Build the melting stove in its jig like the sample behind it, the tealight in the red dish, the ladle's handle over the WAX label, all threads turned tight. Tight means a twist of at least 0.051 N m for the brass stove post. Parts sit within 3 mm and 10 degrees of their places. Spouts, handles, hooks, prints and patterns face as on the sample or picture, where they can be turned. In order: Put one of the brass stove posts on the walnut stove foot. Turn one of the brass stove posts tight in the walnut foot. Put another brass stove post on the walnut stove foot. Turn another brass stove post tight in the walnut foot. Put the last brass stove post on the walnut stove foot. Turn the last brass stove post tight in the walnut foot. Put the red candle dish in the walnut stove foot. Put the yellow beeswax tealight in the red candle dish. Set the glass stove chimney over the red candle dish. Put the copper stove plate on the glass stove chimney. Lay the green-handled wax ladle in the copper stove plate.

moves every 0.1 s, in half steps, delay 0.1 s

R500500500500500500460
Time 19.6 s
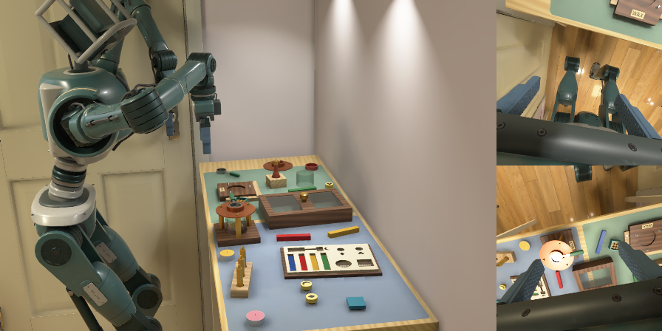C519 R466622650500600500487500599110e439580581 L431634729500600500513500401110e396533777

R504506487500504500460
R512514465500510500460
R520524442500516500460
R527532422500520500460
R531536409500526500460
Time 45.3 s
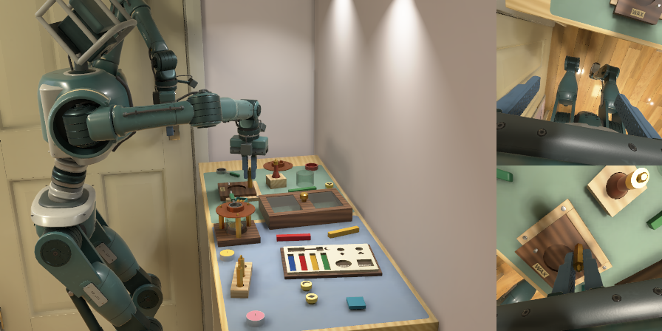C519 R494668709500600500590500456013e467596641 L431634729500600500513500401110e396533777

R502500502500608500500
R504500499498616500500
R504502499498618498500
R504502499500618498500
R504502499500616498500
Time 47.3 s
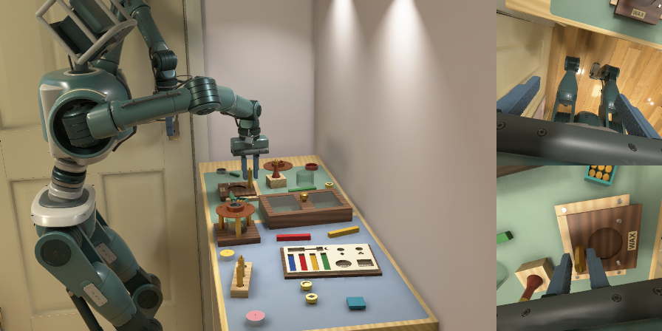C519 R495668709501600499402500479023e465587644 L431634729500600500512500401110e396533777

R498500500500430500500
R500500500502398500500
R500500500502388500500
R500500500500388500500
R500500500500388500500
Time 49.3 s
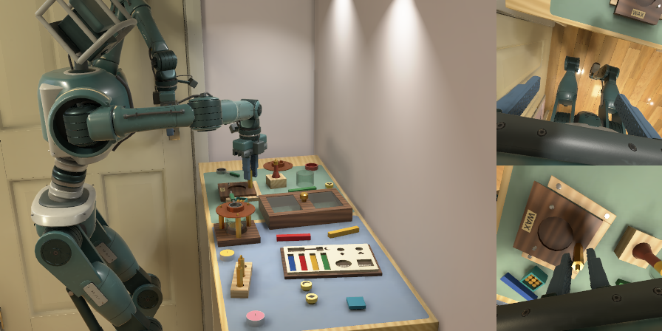C519 R495667709500600500549500587023e467598640 L431634729500600500513500401110e396533777

R500502500500458500500
R500500502500488500500
R500500502500498500495
hold
R500500500500502500496
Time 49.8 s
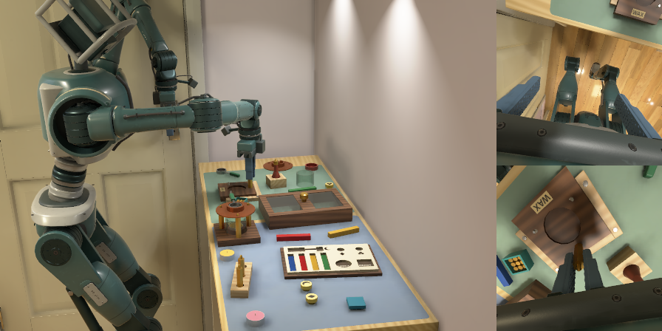C519 R495668709500600500531500595013e467599640 L431634729500600500513500401110e396533777

hold
hold
R500500500500518500500
R500500500500550500500
R500500500500574500500
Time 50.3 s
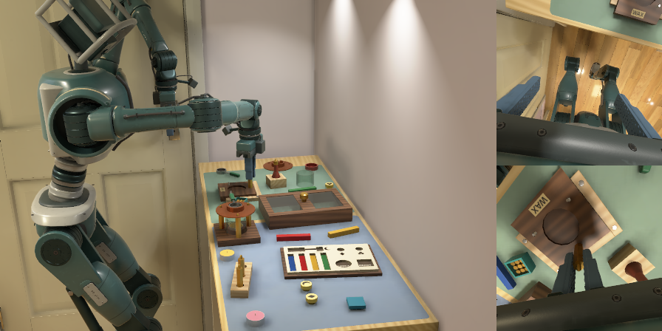C519 R495668709500600500547500588013e467598640 L431634729500600500512500401110e396533777

R500500500500582500500
R500500500500580500500
R500500500498578500500e499490504
R502500502498564500500
R500500502500484500500
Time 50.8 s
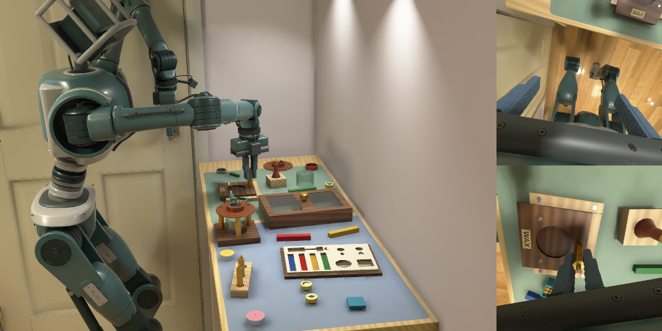C519 R495667708500600499593500537014e467597640 L431634729500600500512500401110e396533777

R500500502502460500505
hold
hold
hold
R498500500500530500500
R498500500500556500500
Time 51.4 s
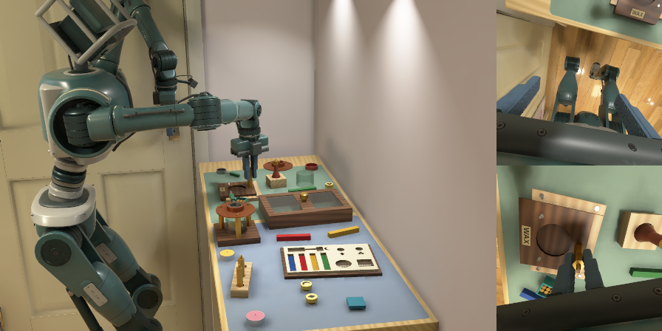C519 R495668708500600500586500551014e467597640 L431634729500600500513500401110e396533777

R498500500500556502500
R498500500500542502500
R500500500500524500500
hold
hold
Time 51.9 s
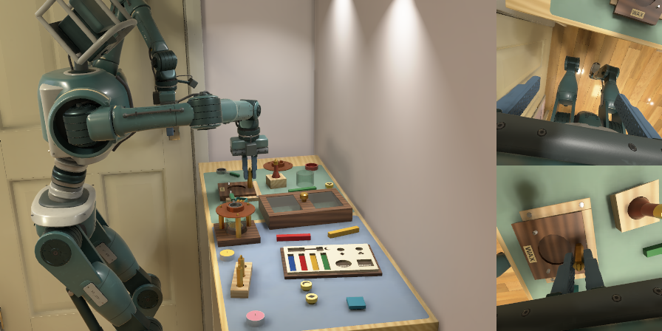C519 R494668708500600500599500516014e467597639 L431634729500600500513500401110e396533777

R500500502500502500510
R500500502500502500509
hold
hold
R500496498
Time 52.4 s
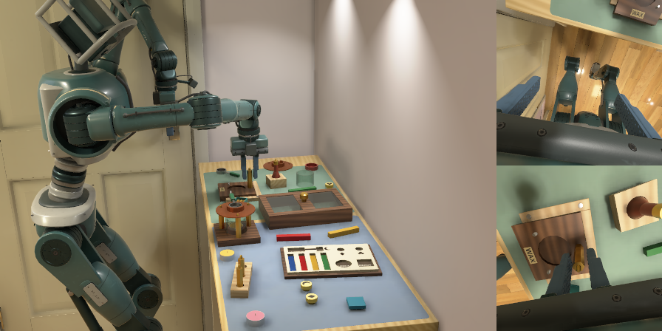C519 R494668709500600500599500515023e467597640 L431634729500600500513500401110e396533777

R502476498
R501450496
R500432476500494500500
R497426450500490500506
R497450415498486500500
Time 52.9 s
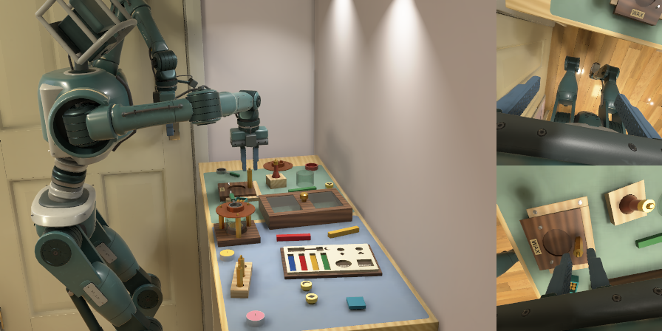C519 R494656705500600500598500518023e466590633 L431634729500600500513500401110e396533777

R495480391498484500500
R493496379500484502500
R495498377500484502500
R495500377500482500500
R493502377498482500500e454502400
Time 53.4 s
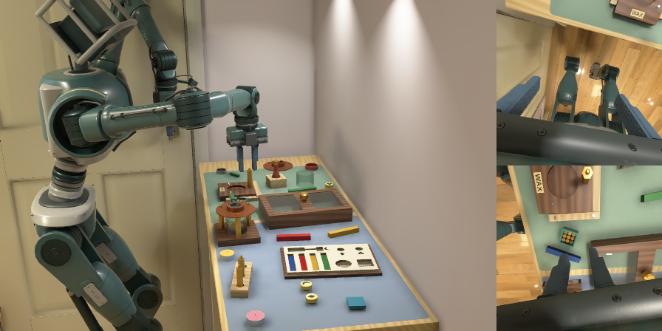C519 R493651675500600500595500532029e459589604 L431634729500600500512500401110e396533777

R493500379498484500500e450502411
R495500381498484500500e442506413
R495500379498484500500e437510418
R495500379500484500500e434512426
R495500379500484500500e431512433
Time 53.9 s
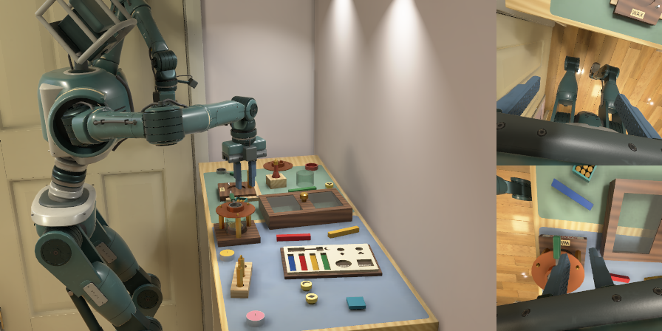C519 R491651638500600500588500548029e442591581 L431634729500600500513500401110e396533777

R495500377498482500500
R495500379498482500500
R497500379498484500500
R497498379498484500500
R495500379498482500500
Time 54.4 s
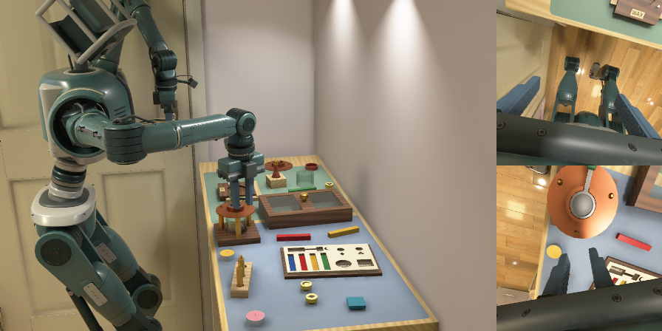C519 R490651608500600500580500560029e424596567 L431634729500600500513500401110e396533777

R495500381498484500500
R496500385498484500500
R496502397498486500500
R496508409498488500500
R498518429500488500500
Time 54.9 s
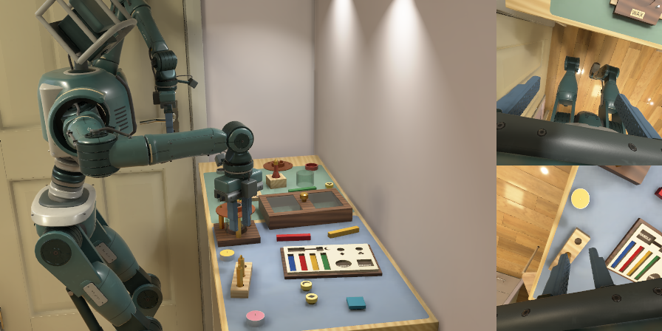C519 R489652578500600499571501571029e414599563 L431634729500600500513500401110e396533777

R500526451500490500500
R499530474
R498526490498496498500
R500516498
hold
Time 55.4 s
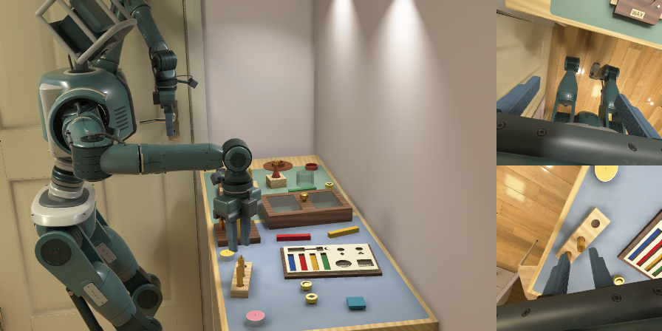C519 R488658569500600499566501575029e413600562 L431634729500600500513500401110e396533777

hold
hold
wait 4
R504518501
R508536501502502502500
R506546501
